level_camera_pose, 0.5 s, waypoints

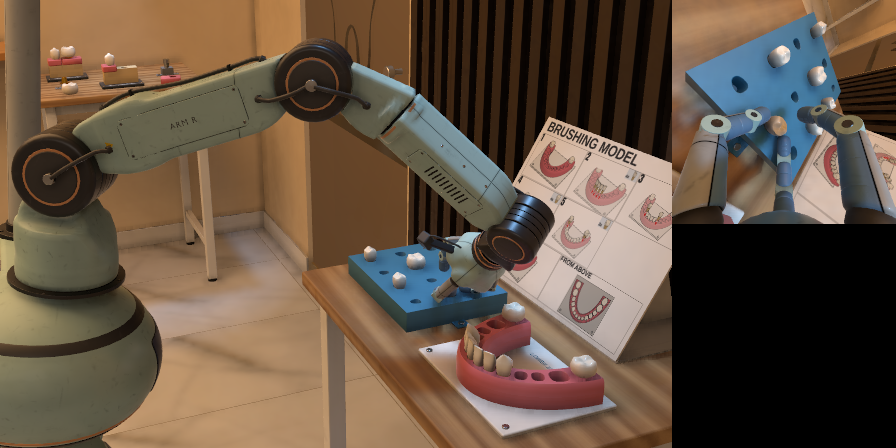R 177 597 1267, -28 64 71, 69 -39 62, 36, tips 0 -26 146, 22 13 146, -23 13 146. Base. Camera 658, -1 36 93, 100 2 0
R544649567472564571569461562036t500500500i500500500m500500500 B500500500

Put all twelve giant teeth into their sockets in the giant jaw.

R544650567472564571569462562014t500512500i490494500m509495500
